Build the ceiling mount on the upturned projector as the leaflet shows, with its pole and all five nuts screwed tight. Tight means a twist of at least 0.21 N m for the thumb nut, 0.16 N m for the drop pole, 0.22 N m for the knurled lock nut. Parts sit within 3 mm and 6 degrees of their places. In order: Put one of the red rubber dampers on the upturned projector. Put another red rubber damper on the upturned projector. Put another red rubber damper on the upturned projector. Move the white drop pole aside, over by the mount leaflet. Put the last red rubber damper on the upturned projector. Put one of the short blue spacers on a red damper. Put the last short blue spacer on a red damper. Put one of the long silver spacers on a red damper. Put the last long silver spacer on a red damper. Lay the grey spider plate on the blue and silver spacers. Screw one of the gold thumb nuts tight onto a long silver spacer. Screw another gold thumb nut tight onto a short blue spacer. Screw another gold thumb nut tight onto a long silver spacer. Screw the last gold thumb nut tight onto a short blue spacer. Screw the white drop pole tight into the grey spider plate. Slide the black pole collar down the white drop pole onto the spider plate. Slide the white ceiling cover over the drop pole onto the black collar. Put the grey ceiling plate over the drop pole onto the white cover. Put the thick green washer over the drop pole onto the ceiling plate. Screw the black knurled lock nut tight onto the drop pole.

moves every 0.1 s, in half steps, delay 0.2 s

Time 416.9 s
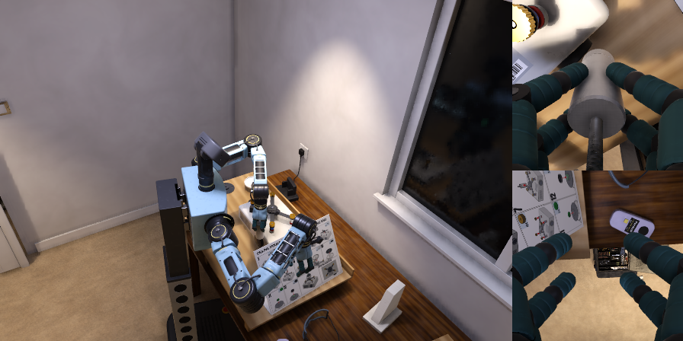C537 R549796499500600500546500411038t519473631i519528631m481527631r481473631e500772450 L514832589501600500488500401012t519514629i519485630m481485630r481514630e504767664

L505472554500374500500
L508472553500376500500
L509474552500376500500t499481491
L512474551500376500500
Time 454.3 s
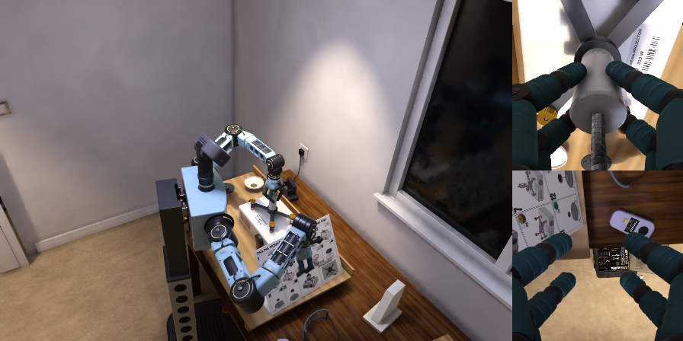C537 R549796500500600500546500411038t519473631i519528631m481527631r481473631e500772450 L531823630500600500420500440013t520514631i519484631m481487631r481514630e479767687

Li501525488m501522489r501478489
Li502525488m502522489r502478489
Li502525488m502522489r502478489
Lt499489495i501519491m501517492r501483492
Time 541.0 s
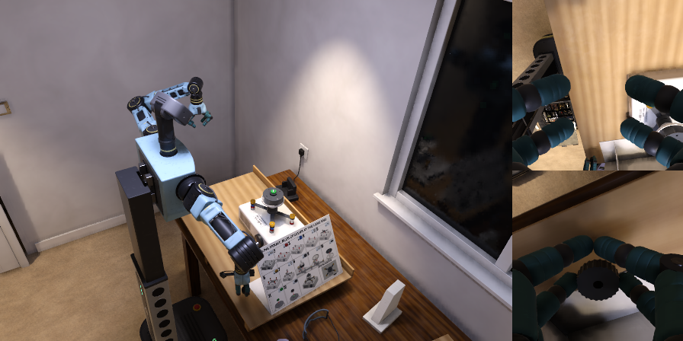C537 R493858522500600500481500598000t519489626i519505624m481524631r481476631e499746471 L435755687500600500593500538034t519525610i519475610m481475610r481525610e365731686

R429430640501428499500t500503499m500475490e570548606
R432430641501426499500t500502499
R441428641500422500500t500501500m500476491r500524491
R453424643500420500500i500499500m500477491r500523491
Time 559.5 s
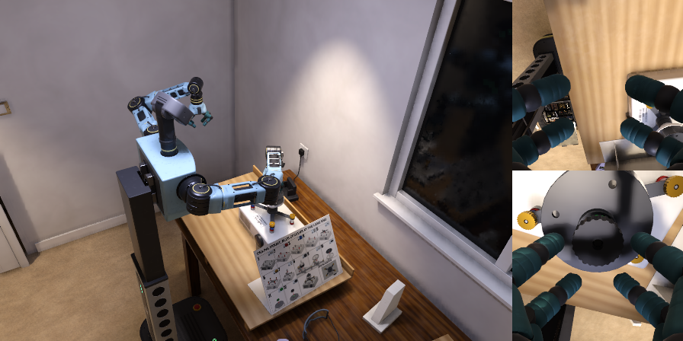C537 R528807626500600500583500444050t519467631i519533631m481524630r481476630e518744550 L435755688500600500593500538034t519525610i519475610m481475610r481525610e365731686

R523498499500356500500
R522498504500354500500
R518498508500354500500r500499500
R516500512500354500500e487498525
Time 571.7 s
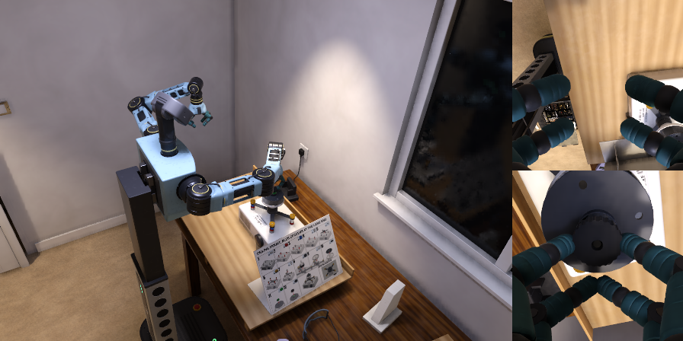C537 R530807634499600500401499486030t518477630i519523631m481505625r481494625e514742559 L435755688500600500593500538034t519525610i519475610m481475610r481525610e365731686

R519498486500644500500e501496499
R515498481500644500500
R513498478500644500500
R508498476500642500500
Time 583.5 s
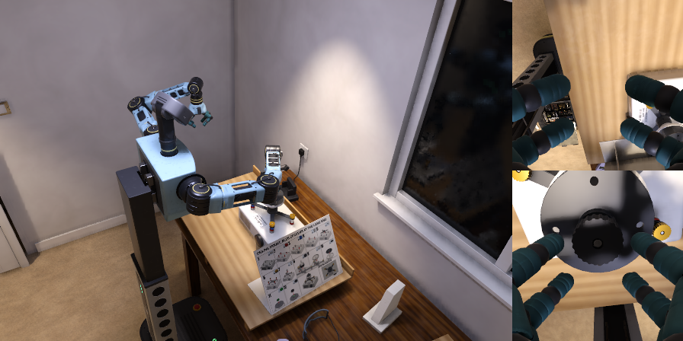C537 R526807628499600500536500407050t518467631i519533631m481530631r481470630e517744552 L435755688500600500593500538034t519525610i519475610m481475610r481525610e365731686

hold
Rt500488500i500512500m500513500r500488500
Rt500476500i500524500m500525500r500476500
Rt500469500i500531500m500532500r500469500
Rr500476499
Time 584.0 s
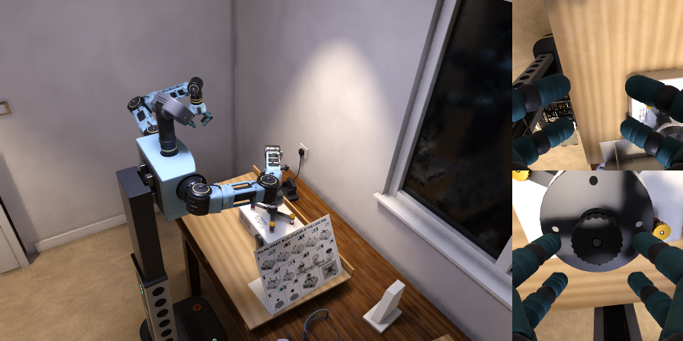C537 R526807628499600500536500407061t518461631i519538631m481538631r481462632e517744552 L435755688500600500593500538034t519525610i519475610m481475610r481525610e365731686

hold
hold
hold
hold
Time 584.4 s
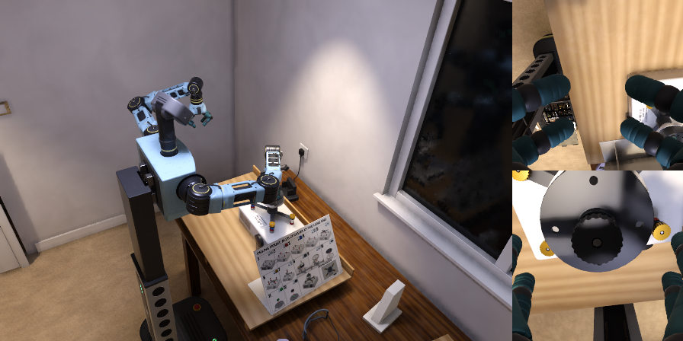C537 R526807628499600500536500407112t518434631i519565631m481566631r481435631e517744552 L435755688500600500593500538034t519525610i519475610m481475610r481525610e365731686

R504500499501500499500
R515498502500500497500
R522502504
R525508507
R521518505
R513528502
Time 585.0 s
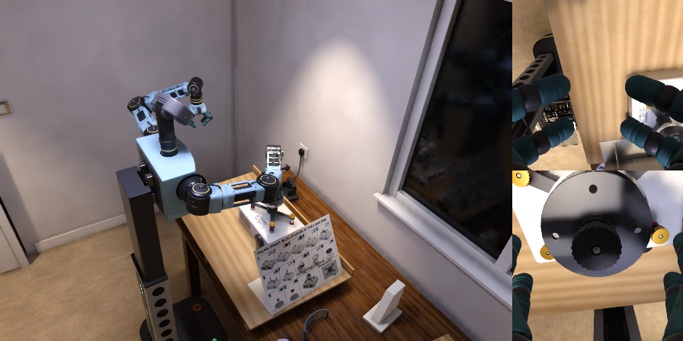C537 R528807629500600500536500407112t518434631i519566631m481566631r481434631e517744553 L435755688500600500593500538034t519525610i519475610m481475610r481525610e365731686

R506534498
R502536496
R499528496
R499518496
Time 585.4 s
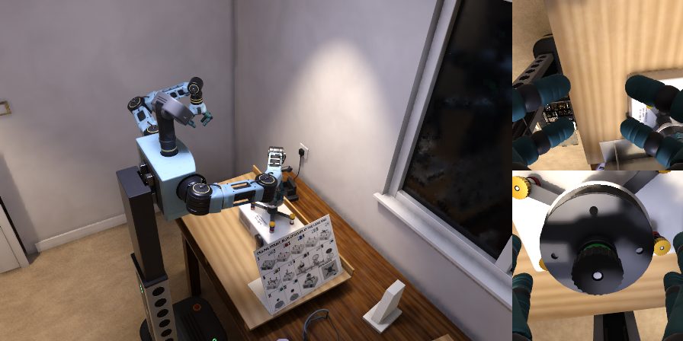C537 R531811630500600500536500407112t518434631i519566631m481566631r481434631e516746555 L435755688500600500593500538034t519525610i519475610m481475610r481525610e365731686

hold
hold
hold
hold
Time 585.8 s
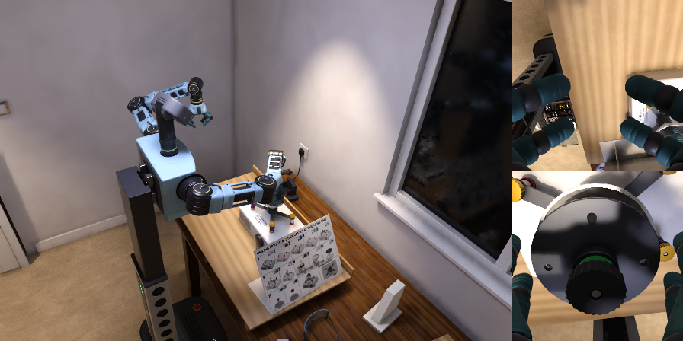C537 R531815630500600500536500407112t518434631i519566631m481566631r481434631e515748555 L435755688500600500593500538034t519525610i519475610m481475610r481525610e365731686

Rt500512500i500488500m500488500r500512500
hold
Rt500511500i500489500m500489500r500511500
Rt500501501i500499501m500498501r500502501
Rt500508502i500489503m500488503r500513503
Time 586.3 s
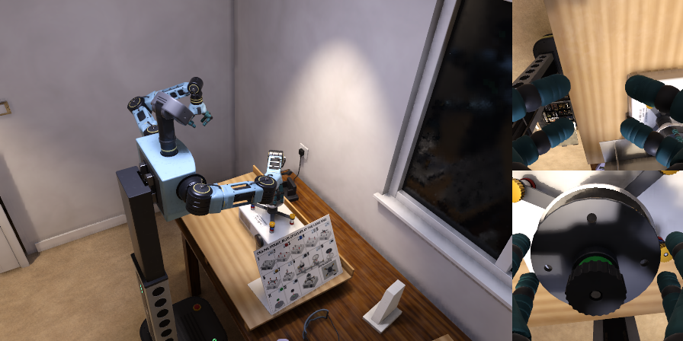C537 R531815630500600500536500407099t518443631i519558632m481558632r481443631e515748555 L435755688500600500593500538034t519525610i519475610m481475610r481525610e365731686

Rt500517503i500475503m500474503r500526503
Rt500520502i500470501m500469501r500532501
hold
hold
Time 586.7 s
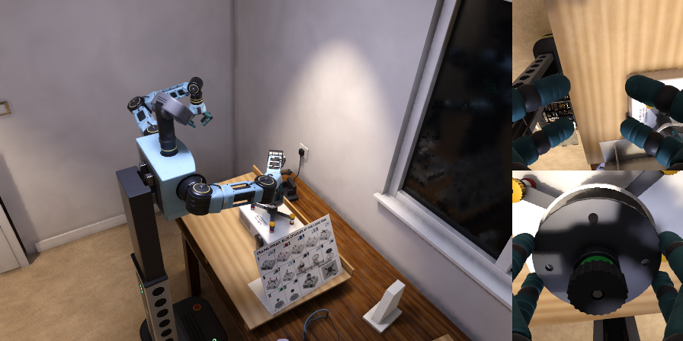C537 R531815630500600500536500407091t519445632i519552633m481554633r481446632e515748555 L435755688500600500593500538034t519525610i519475610m481475610r481525610e365731686

hold
R499500496500496500500
R499500496501492501500
R499500496501488501500
R499500496501486501500e498496504
hold
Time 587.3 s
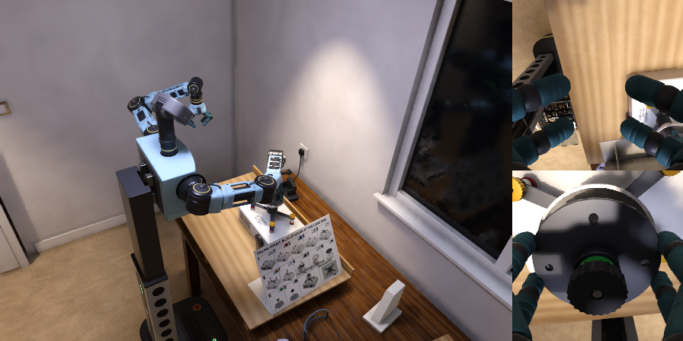C537 R531815630500600500538500407090t519446632i519552633m481553633r481446632e515748555 L435755688500600500593500538034t519525610i519475610m481475610r481525610e365731686

hold
hold
hold
R499498496500496500500t499514501i500479501m500478501r500524501
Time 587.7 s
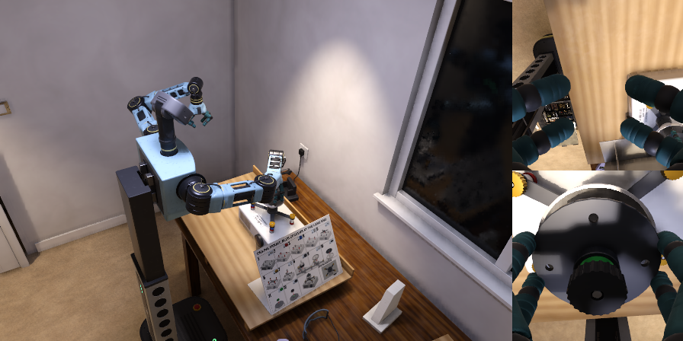C537 R531815630500600500542500409090t519446632i519552633m481553633r481446632e515747555 L435755688500600500593500538034t519525610i519475610m481475610r481525610e365731686

R499496496t500505501i500493501m500493501r500508501
Rt500499500i500501500m500501500r500499500
R499492496t500497500i500503500m500503500r500497500
R499470493t500495501i500505501m500505501r500495501
R498446483t499491500i500509500m500509500r500491500
R499424450500496500500t499492499i500508499m500508499
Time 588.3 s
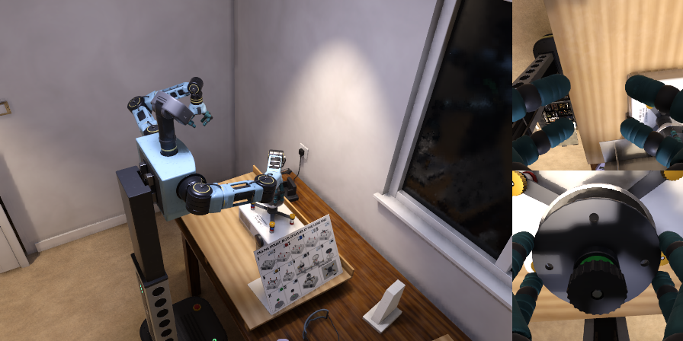C537 R531815630500600500543500410095t520444632i519555633m481556633r481443632e515747555 L435755688500600500593500538034t519525610i519475610m481475610r481525610e365731686

R498414413500494500500i500506498r500495499e544458410
R499412378500490500500r500498499
R500416356500488500500i500502499m500502499
R498420344499486501500i500502499
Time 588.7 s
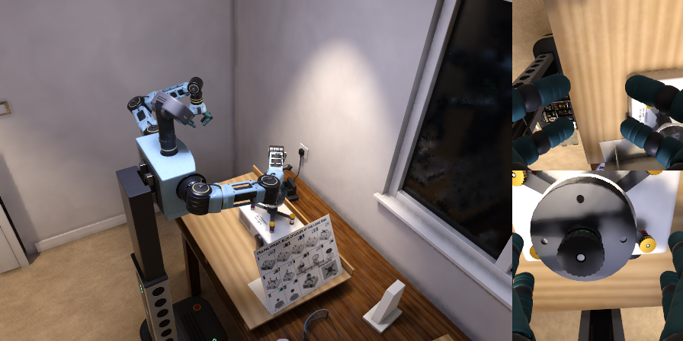C537 R531805624500600500545500411112t519435632i519563633m481564632r481435632e519743548 L435755688500600500593500538034t519525610i519475610m481475610r481525610e365731686

R498424341499486501500
R497424343497486503500
R498424344497486503500e483470360
R498424344497484503500e470470361
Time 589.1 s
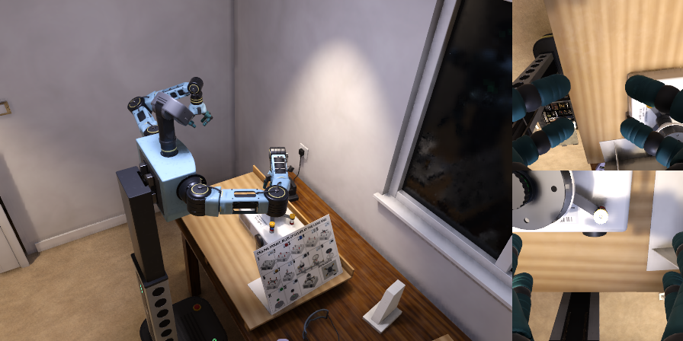C537 R531792601501600502551501414112t519434631i519566631m481566632r481434631e525737523 L435755687500600500593500538034t519525610i519475610m481475610r481525610e365731686

R498424344497484503500e458472366
R497426343496484501500e447476371
R497424343496484501500
R498424344497486503500
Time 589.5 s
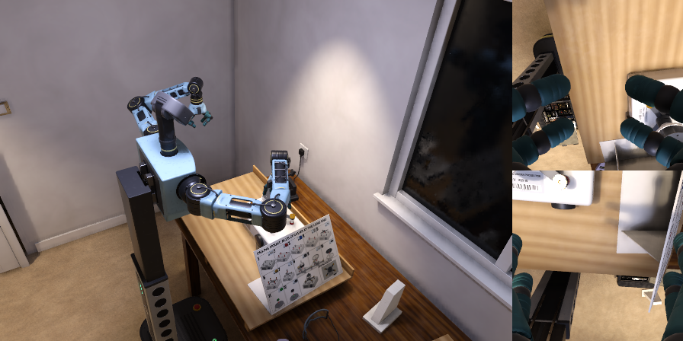C537 R531779576501600502558501419112t519434631i519566631m481566631r481434631e521732500 L435755688500600500593500538034t519525610i519475610m481475610r481525610e365731686

R496424345497486503500
R496426348497488503500
R497430355497488500500
R497440377
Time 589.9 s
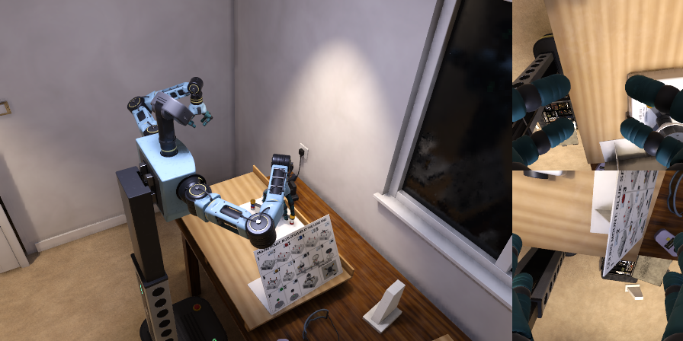C537 R531767551501600502565501424112t519434631i519566631m481566631r481434631e509730479 L435755687500600500593500538034t519525610i519475610m481475610r481525610e365731686

R497454404499494501500
R497472439497496503500
R498486467
R499494487
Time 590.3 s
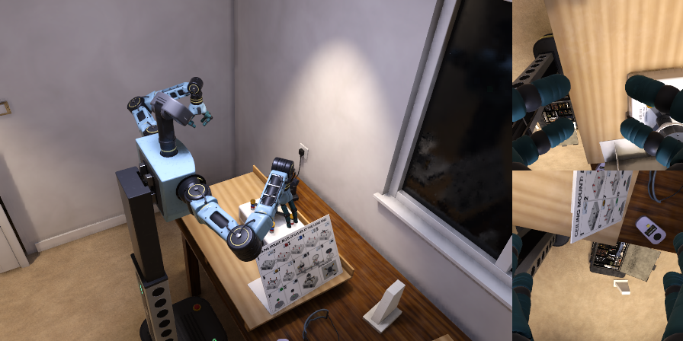C537 R530757531501600502569500428112t519434631i519566631m481566631r481434631e497731467 L435755687500600500593500538034t519525610i519475610m481475610r481525610e365731686

hold
hold
hold
hold
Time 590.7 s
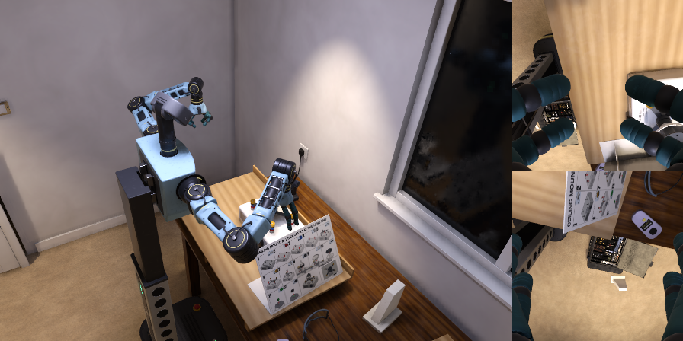C537 R531755527500600500570500428112t519434631i519566631m481566631r481434631e495731466 L435755687500600500593500538034t519525610i519475610m481475610r481525610e365731686

hold
R497498500
hold
hold
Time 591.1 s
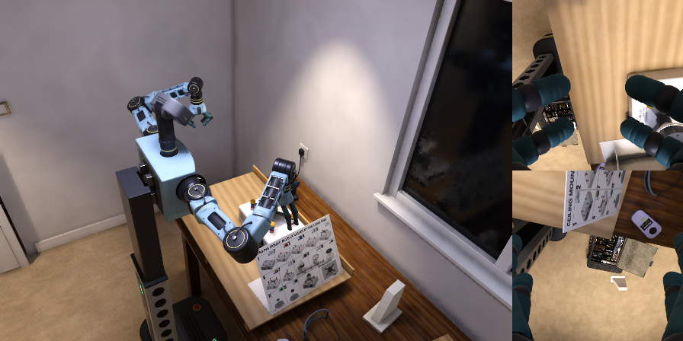C537 R530755527500600500570500428112t519434631i519566631m481566631r481434631e495731466 L435755687500600500593500538034t519525610i519475610m481475610r481525610e365731686

R497500500
hold
hold
hold
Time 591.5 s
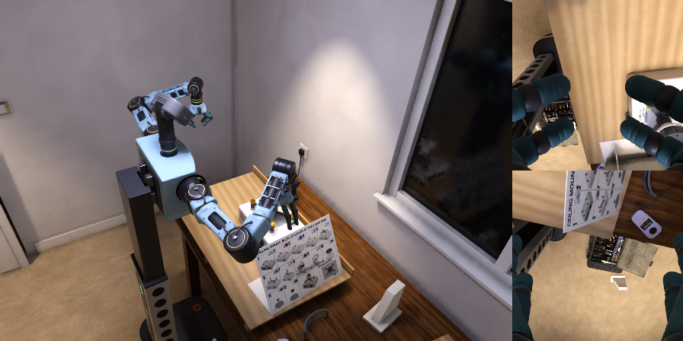C537 R530755527500600500570500428112t519434631i519566631m481566631r481434631e495731466 L435755687500600500593500538034t519525610i519475610m481475610r481525610e365731686

hold
hold
hold
hold
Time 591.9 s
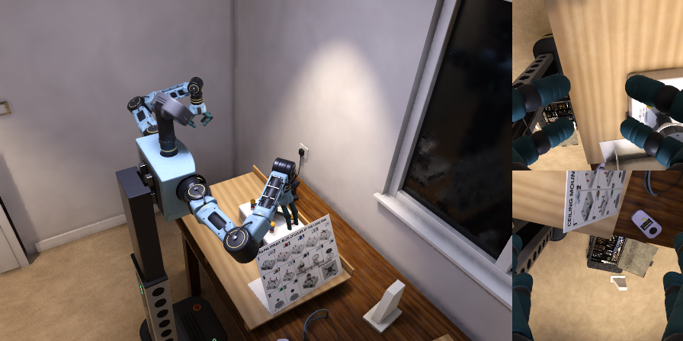C537 R530755527500600500570500428112t519434631i519566631m481566631r481434631e495731466 L435755687500600500593500538034t519525610i519475610m481475610r481525610e365731686

hold
hold
hold
hold
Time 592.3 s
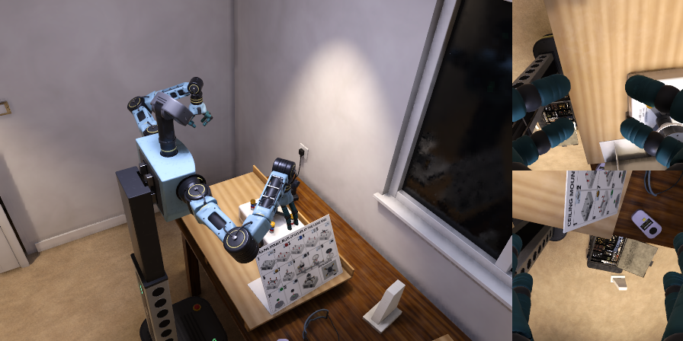C537 R530755527500600500570500428112t519434631i519566631m481566631r481434631e495731466 L435755687500600500593500538034t519525610i519475610m481475610r481525610e365731686

done
